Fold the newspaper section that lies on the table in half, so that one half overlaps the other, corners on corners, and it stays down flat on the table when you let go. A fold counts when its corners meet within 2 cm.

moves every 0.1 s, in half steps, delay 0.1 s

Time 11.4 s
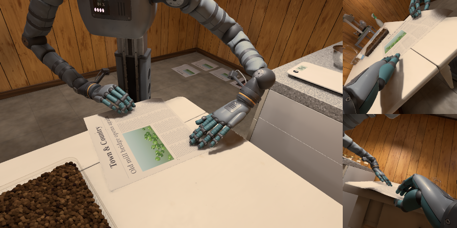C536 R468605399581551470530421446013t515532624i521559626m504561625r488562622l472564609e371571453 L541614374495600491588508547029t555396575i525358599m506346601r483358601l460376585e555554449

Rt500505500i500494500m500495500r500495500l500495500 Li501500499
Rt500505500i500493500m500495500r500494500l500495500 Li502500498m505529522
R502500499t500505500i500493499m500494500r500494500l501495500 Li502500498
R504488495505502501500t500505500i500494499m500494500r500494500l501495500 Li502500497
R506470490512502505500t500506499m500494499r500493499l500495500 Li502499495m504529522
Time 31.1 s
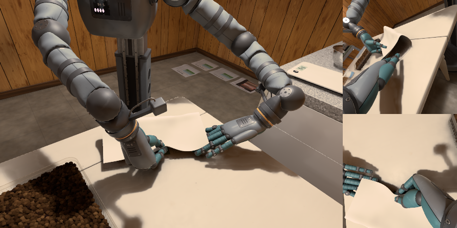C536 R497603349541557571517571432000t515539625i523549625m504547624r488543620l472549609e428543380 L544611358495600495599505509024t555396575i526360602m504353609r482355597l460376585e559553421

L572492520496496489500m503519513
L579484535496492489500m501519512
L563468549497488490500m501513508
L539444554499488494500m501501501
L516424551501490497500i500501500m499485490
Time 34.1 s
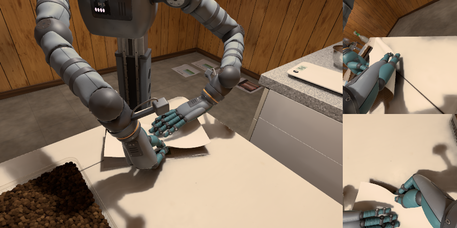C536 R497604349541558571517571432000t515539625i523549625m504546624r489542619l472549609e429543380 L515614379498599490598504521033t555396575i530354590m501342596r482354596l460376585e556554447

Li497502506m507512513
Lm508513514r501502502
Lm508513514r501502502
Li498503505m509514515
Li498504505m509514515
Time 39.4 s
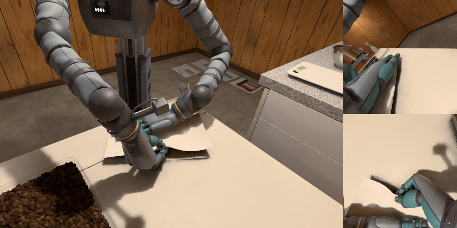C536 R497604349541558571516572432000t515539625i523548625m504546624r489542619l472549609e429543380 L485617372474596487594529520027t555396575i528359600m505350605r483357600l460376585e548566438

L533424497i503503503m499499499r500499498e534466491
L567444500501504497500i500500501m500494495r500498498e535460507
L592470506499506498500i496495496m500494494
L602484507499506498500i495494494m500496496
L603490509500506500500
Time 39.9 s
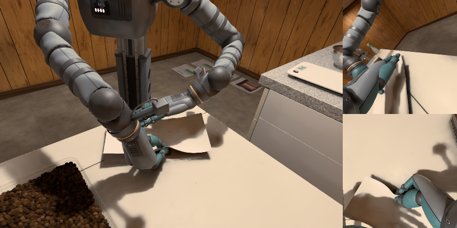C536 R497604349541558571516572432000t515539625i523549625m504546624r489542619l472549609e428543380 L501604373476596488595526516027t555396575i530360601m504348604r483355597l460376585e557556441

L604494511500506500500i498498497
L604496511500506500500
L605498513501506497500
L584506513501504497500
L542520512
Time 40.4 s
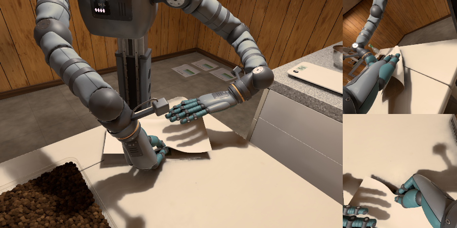C536 R497604349541558571516572432000t515539625i523549625m504546624r489542619l472549609e428543380 L529603376475596490596526511029t555396575i527357597m504347602r483355598l460376585e559551443

L509536511
L495548512
L496548514
L497544515
L498542513m501500500
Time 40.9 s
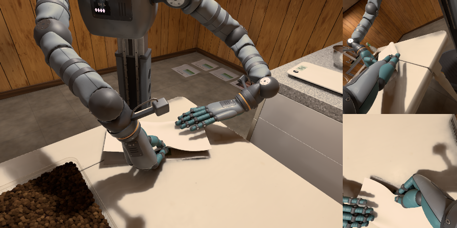C536 R497604349541558571516572432000t515539625i523549625m504546624r489542619l472549609e428543380 L532612378475596490596526511030t555396575i527357597m504346602r483355598l460376585e557554443

L502542508m502501500
L503534505499502498500m503501501
L503522505
Li500504505m504506507r500501501
Li500505507m505507508r500502502
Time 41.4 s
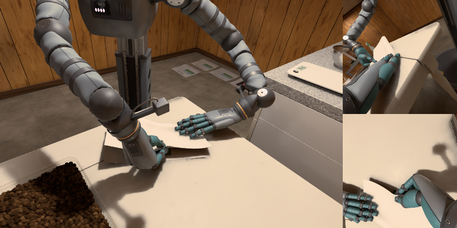C536 R497604349541558571516571432000t515539625i523549625m504546624r488543619l472549609e428543380 L532620380472595489595529511034t555396575i527352591m502342596r482352595l460376585e554558442

Li500506508m505508510r500503503
Li500507509m506509511r500504504
Li500508510m506510511r500504505
Li500509510m507511512r500504505
Li500509510m507511512r500504505
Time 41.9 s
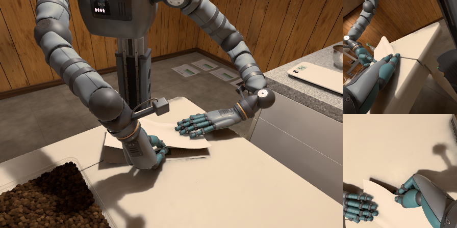C536 R497604349541558571516571432000t515539625i523549625m504546624r488543619l472549609e429543380 L532620380471595489595530511033t555396575i527353593m502343597r482354596l460376585e554558442

Li500509510m507511512r500504504
Li500510511m507512512
Lm507512512
Li500510511m508512513
Li499511511m508512513
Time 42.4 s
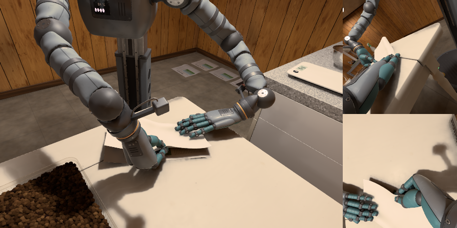C536 R497604349541558571517571432000t515539625i523549625m504546624r488543619l472549609e429543380 L532620380471595489595530511031t555396575i527355595m503345600r482355597l460376585e554558442

Lm508513513r500503503
Li499511511
L504516507i499511511m508513513
Li499511511r500502502
Lm508513513
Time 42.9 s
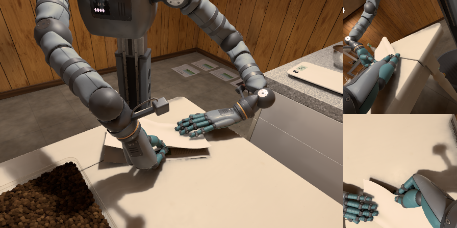C536 R497604349541558571517571432000t515539625i523549625m504546624r488543619l472549609e429543380 L532619379470595489595531511031t555396575i528356596m503346601r483356598l460376585e554558442

Li498512512r500501502
Lm508514513
hold
Lm509514513r500501501
hold
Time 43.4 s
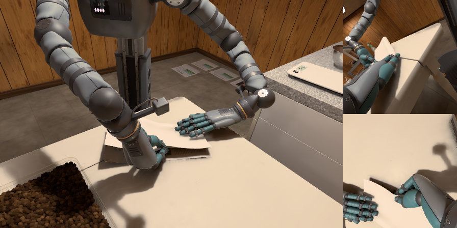C536 R497604349541558571517571432000t515539625i523549625m504546624r488543619l472549609e429543380 L531619379470595489594531511030t555396575i528356596m504346601r482356599l460376585e554558442

Li497512512
Li497513512m509514513r499500500
hold
Lm509515513
Li497513513r500499499
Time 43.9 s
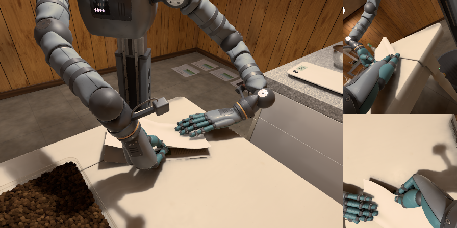C536 R497604349541558571517571432000t515539625i523549625m504546624r488543619l472549609e429543380 L531619379470595489594531511030t555396575i528356596m504346602r482356598l460376585e554558442

hold
Li496513513
Lm509514513
L506518506502502487500
hold
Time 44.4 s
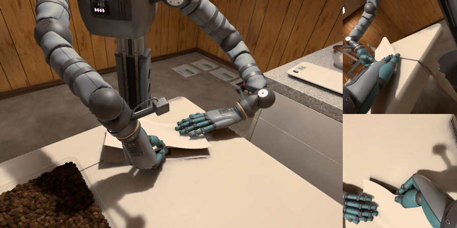C536 R497604349541558571516571432000t515539625i523549625m504546624r488543619l472549609e429543380 L531619380470595489594531511030t555396575i527356596m504347602r482355597l460376585e554558441

hold
Lm510515513
Li496514513
hold
hold
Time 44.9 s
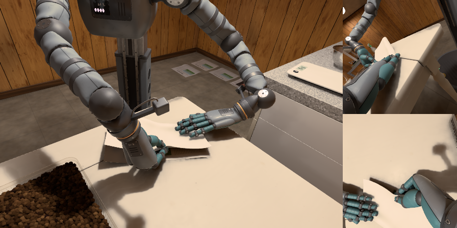C536 R497604349541558571517571432000t515539625i523549625m504546624r488543619l472549609e429543380 L531619379470595489594531511030t555396575i527356597m504347602r482355597l460376585e554558441

L507518508m510514513
hold
hold
hold
hold
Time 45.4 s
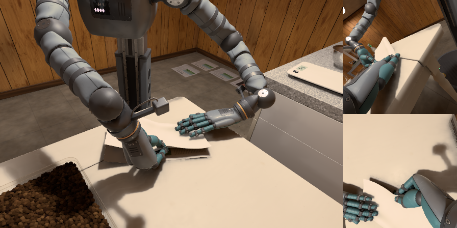C536 R497604349541558571517571432000t515539625i523549625m504546624r488543619l472549609e429543380 L531619379470595489594531511030t555396575i527356597m504347602r482355597l460376585e554558441

hold
Li495514512
hold
R492504502t502521491i497491496m500501499r499508503l499503501 Lm510514512
R492496502t500504497i499507501m500511500r499515503l498511501
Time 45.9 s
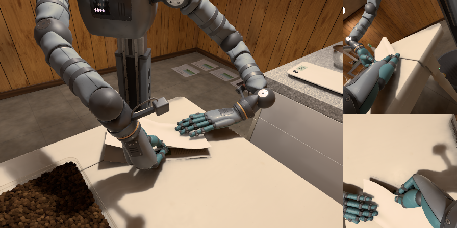C536 R497603349541558571517571432000t515539625i523549625m504546624r488543619l472549609e429543380 L531619379470595489594531511029t555396575i526357597m504347602r482355597l460376585e554558442

R494490497497502499500t500487500i499518501m499524503r498524503l499522500 Li496513512
R496484486493502500500t500482500i500520500m500519502r499521502l500519500
R497484472485500497500t500482500i499516499m500516500r500518501l501515499 Lm510513512
R501484462478500494500t500492500m500515499r501514500l502513498 Le507490500
R504476463474500495500i500502500m500508500r501516499l502510498 L504506507
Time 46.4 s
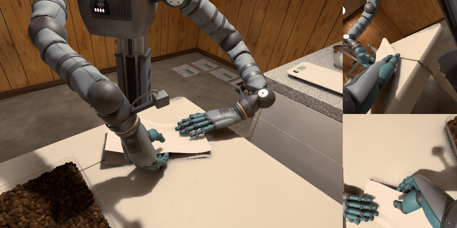C536 R497600345542563566517566427032t515523624i521570625m504569625r488566621l472571609e426541378 L532619379470595489594531511029t555396575i526357597m504347602r482355597l460376585e555558442

R504462467472500496500m500501501r500507500l501504500 L500488507
R493444483475500496500r499500501l499498501 L497464506i496511511
R479428503479500496500m500497500r499496501l499496501 L499444505i497507507m507509508
R462430522484500496500 L498428501501500490500i498502502m504503503
R444444540486500496500r500498500 L502418499503500489500i499500500m502504503
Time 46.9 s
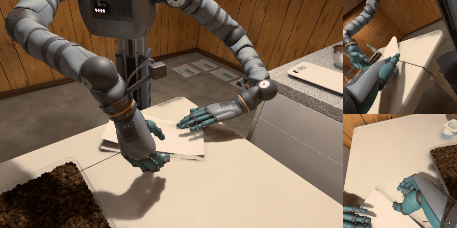C536 R496589339544574551518549415035t515522625i521571626m504572625r488574622l473575609e415536375 L532612380473596490596528511019t555396575i524368608m512357612r482355597l460376585e557554445

R432460554489498497500 L505424497503500489500i501495495m498497497
R428474563 L504438495503498489500i502492493m495493494
R436488561499498498500 L504460495503498489500i502492493m495493494
R449496551 L502482499i502493492m494492492
R466500536
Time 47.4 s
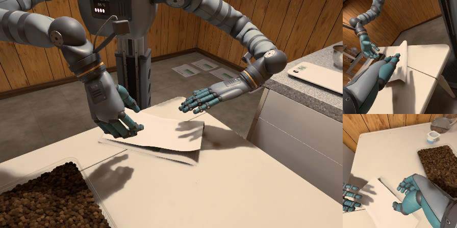C536 R478579353546577544519540410034t515522625i521571626m504572625r487572622l473574609e386533379 L534594379484598492598517512025t555396575i526360601m508352608r482355597l460376585e561546446

R483500519
hold
R499500503500500500500 Li500499500
hold
hold
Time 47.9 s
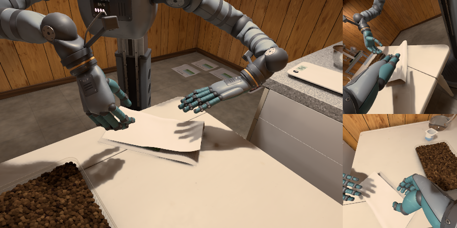C536 R475579356545577545519541411034t515522625i521571626m504572625r487572622l473574609e384533379 L534594379484598492598517512029t555396575i527357596m505347603r482355597l460376585e561546446

hold
hold
R497502502
hold
hold
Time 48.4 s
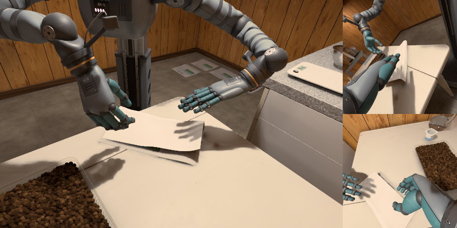C536 R475579356545577545519541411034t515522625i521571626m504572625r487572622l473574609e384533380 L534594379484598492598517512029t555396575i527356597m505347603r482355597l460376585e561546446

hold
hold
hold
hold
hold
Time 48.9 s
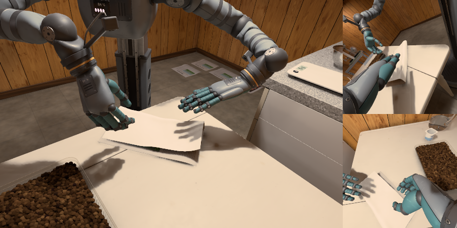C536 R475579356545577545519541411034t515522625i521571626m504572625r487572622l473574609e384533380 L534594379484598492598517512029t555396575i527356597m505347603r482355597l460376585e561546446

hold
R495498503497498502500 L475500501498508501500e506494490
R490498503496498505500 L451500499497516499500e509492481
R486498504494498506500 L427500499497522499500e511494471
R486498504492496507500 L408500498496528500500
R486498504493494509500 L400504496494530501500
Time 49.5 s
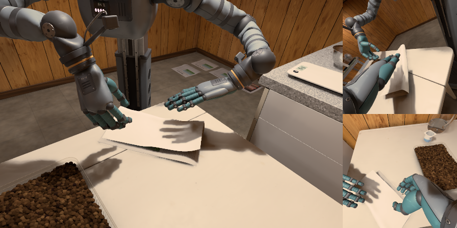C536 R472579356541581542520537409034t515522625i521571626m504572625r487572622l473574609e383532380 L519594378483598493598517496029t555396575i527356597m505347603r482355597l460376585e563545440

R484500505493496509500 L406512495494530501500
R485500506491496508500 L436540494497520502500
R487498505491494508500 L465564493498510501500
R487498505493496509500 L482562490
R487498505493496509500 L491546484
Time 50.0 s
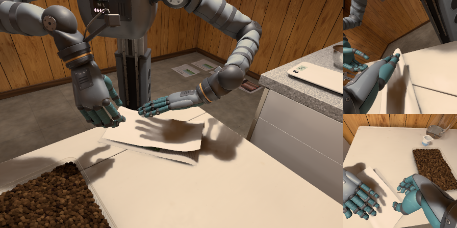C536 R468579357532587538521533408034t515522625i521571626m504572625r487572622l473574609e382529380 L504606375481598494596517480030t555396575i527356597m505347603r482355597l460376585e562549428

R485500506492496510500 L493536481
R485500506492496510500 L492534479
R487498505492494507500 L493530481
R490498506492494507500 L496528486
R488500507492496510500 L501528495
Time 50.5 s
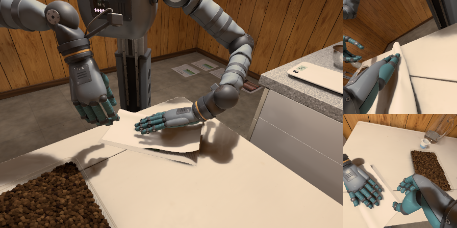C536 R465579357524591533523527407034t515522625i521571626m504572625r487572622l473574609e381527380 L502615370481598494596517480030t555396575i527356596m505347603r482355597l460376585e557557423

R489500509492496510500 L505528497
R491500508492496507500 L507522496499494498500i499502501
R490502506492496507500 L507516491500488496500i499504504
R491502508493496509500 L509512483499480494500t502501502i499505505m499505506
R493504511493494509500 L510510478498474492500i499506507m499506507r500501501
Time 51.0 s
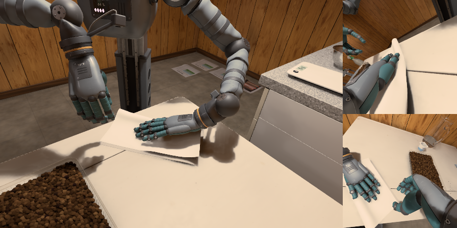C536 R462579359515595527524522406034t515522625i521571626m504572625r487572622l473574609e381525379 L503618367478597493597521487032t555395573i527353592m505343597r482354597l460376585e555559424

R496510516494496506500 L510510478498472492500m498507508
R501516521 L510510478498472492500t502502502i499507508m498507508
R505522525 L509510476499472491500i499507508m498508509r500501501
R508524521 L507510477499474491500t501501502i499507509m498508509
R507520517 L508510482499478491500i499508509m497508509
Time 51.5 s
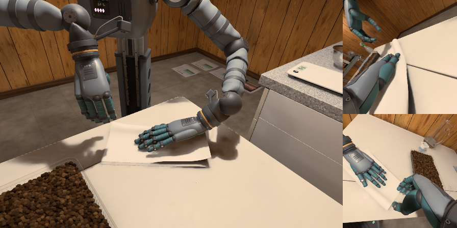C536 R462584364512596524525521405034t515522625i521571626m504572625r487572622l473574609e383528379 L505617360480597487597521510032t556396574i527355594m505344599r482356598l460376585e555560426

R505516513 L507512489501482490500i498508509m497508510r500500499
R503508510 L507512496501488490500t502501501m497508509
R500502504 Lt501501501i499508509m497509509r500499499
Li499508509m497509509
Lt502501500
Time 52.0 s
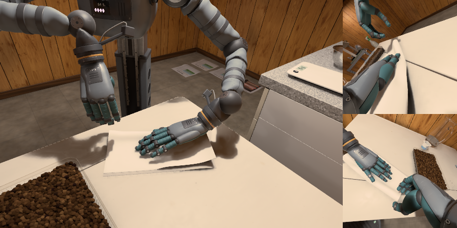C536 R463586366512596524525521406034t515522625i521571626m504572625r487572622l473574609e384529379 L505617358481597485596522518030t556396575i526356596m504346601r482355597l460376585e555560427

Li499508508m498509509
Lt500501500
Li500508508m498509509
Lm498509509
Lt500499500
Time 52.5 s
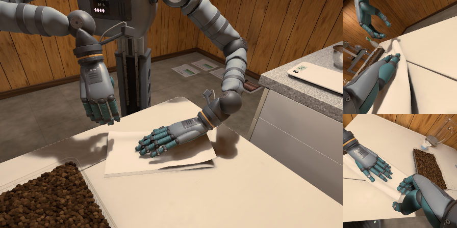C536 R463586366512596524525521406034t515522625i521571626m504572625r487572622l473574609e384529379 L505617358481597485596522518031t556397575i526356596m504346601r482355597l460376585e555560427

R499506505 L506514503t498499500m499509510
R500532519 Lt499499500
R501556530
R501560521 Li501508509
R500552504 L504510502
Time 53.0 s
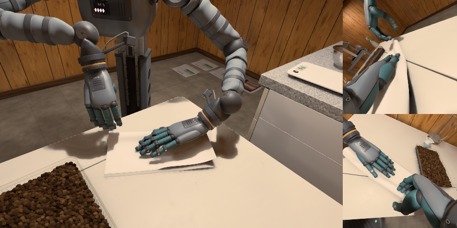C536 R464595370512596525525521406034t515522625i521571626m504572625r487572622l473574609e384533380 L505617358481597485596522518030t555396574i526356596m504346602r482355597l460376585e555560427

R501542495 L501498502
R500534493 L498482504
R498530497 L494468513504502491500m498508507
R499526503r500501500 L487460526503508494500i501504503m499504503
R497520506501500502500 L478470541500510496500m501496496
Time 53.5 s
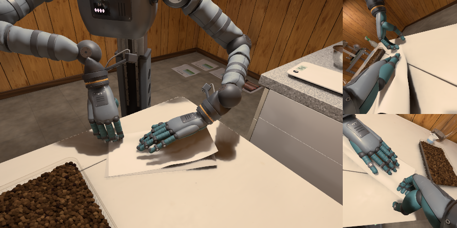C536 R464604367512596523525519405031t515522625i521569625m504568623r488569620l473574609e385540381 L504611361484598487597518516021t555396574i527364605m503356611r482355597l460376585e558556427

Ri500503500m499504502r500504502 L474492543499508498500i500498498m501492492
Rm499505503r500505502 L480520526i500493493m501493493
Ri500504500m499506503r500506502 L490540506502502499500i500493493m501496495
Rr500507502 L499546498
Ri500505501m499507504r500508502 L509540499i499498498
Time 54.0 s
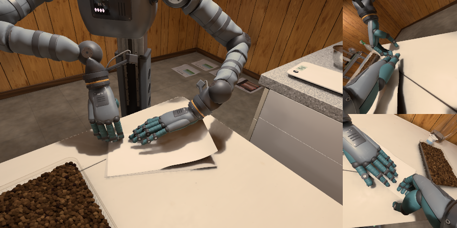C536 R464604367512597522526519405031t515522625i521569625m504568623r488568620l473574609e386540381 L500615366484598487598518512029t555396574i528356597m504347602r482355597l460376585e557556430

Rm499508504 L525526504
Rr500509503 L545516509i499503504m500503505
Ri500504501m499508505 L557510510m501506508r500502502
Rm499509505r500509503 L560510511i498507508m501508510r500503503e518476510
L561510508i498508509m501509511r501503504
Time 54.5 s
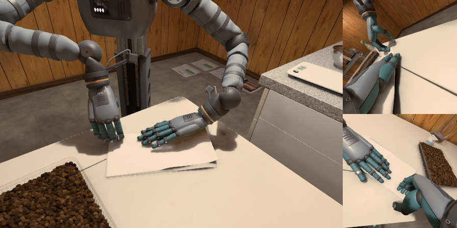C536 R464604368512597522526518405033t515522625i521572626m504569624r488570621l473574609e386540381 L508618367482597487597520512035t555396574i528351590m503341595r482354595l460376585e557557432

Rm499509504r500510502 L561510508i498509510m502510512r501503504
Rm499509504r499510502 L563510509i498510511m502511513r501503504
Ri500501500m499510504 L562510510i499510511m502512513
L562512510i499510511m502512513r500503504
Ri499500500m498510504r499510501 L563512509i499510512m502513514
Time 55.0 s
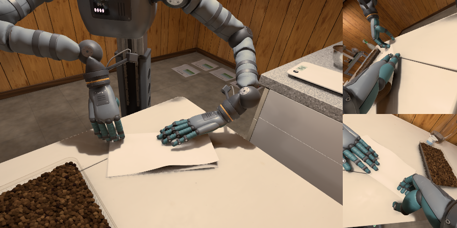C536 R465603368513597522526518405035t515522625i521574626m505570625r488571622l473574609e386540381 L523618370481597487597521512032t555396574i527354593m503343598r482354597l460376585e560553435

Ri500499500r499510501 L564512511i499510512m503513514r500503504
Rr499510501 L564514511i498511512m503514515
Ri500498500m498510504 L564514511i499512512m503514515r500502501
L564514511m503515516r500501500
L563514512i500512512m502515515
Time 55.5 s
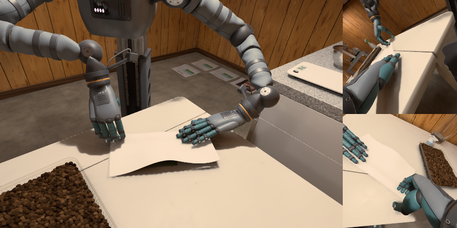C536 R465603368513597522526518405034t515522625i521572626m504571625r488573622l473574609e386540381 L537617372480597486597522512031t555396574i526355595m504345600r482356599l460376585e560551435

L564516511e508486493
Rr499508501 L564516511m502515514e508486490
L564514511i500512512m502516515r501499498e505488492
L559504509r500499497e506486494
Rm497510504r499507501 L552488509r500498495e511478498
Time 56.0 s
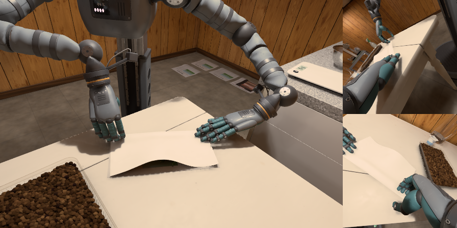C536 R465603368513597522527518405034t515522625i521572626m504571625r488573622l473574609e386540381 L550617374480597487597522512029t555396574i527357598m504347602r483358601l460376585e562549433

L540466509r500497495e515468510
R489520504r499507501 L528442504i500508507r500497496e515462517
R489508504m498511504r499506502 L512420500i500497497m500501500r500499500e514460520
R489494504 L500412500i500493493m499492494e510464524
R489482502i501500500r500503501 L492422502499500498500i500491492m498489491e506474522
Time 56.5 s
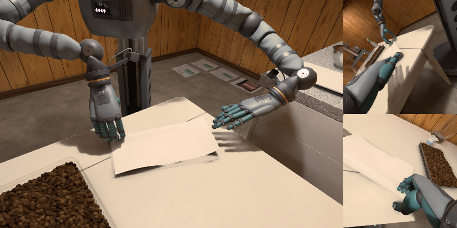C536 R465602368512597523526520405036t515522625i521571626m503574627r487578623l473574609e385539381 L557600375484598488598518512021t555396575i526364604m506357612r483354597l460376585e565540437

R495466503m499507501r501498499 L492442502i500493493m499490491e503486512
R498442504m500502500r501494499 L495468503m499496495
R499426503m501499499r501494499 Lm500497496
R499416503m502493498r500496499
R498420504m502492497
